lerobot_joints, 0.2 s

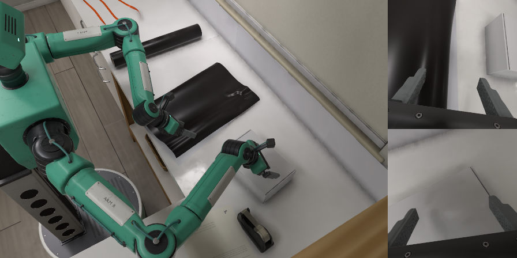R joints 78 71 -82 98 -123 54 45, 699 -497 117, 67 -9 -74, -15 -99 -1, 110. L joints 89 -8 -99 98 -136 85 123, 521 -218 96, 67 -17 -73, 8 -95 29, 80. Torso joints 659. Camera 200 -874 1134, 27 51 -82, 87 -49 -1
{"right_j1.pos": 78.2, "right_j2.pos": 71.0, "right_j3.pos": -81.9, "right_j4.pos": 97.6, "right_j5.pos": -122.6, "right_j6.pos": 53.8, "right_j7.pos": 44.9, "right_grip.pos": 100, "left_j1.pos": 88.6, "left_j2.pos": -7.9, "left_j3.pos": -99.2, "left_j4.pos": 98.3, "left_j5.pos": -136.3, "left_j6.pos": 85.3, "left_j7.pos": 123.0, "left_grip.pos": 73, "t1.pos": 659.3}

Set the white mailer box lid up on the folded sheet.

{"right_j1.pos": 77.4, "right_j2.pos": 72.7, "right_j3.pos": -81.4, "right_j4.pos": 91.8, "right_j5.pos": -112.5, "right_j6.pos": 46.1, "right_j7.pos": 28.5, "right_grip.pos": 100, "left_j1.pos": 89.7, "left_j2.pos": -7.7, "left_j3.pos": -100.4, "left_j4.pos": 94.4, "left_j5.pos": -136.7, "left_j6.pos": 80.6, "left_j7.pos": 115.6, "left_grip.pos": 79, "t1.pos": 659.4}
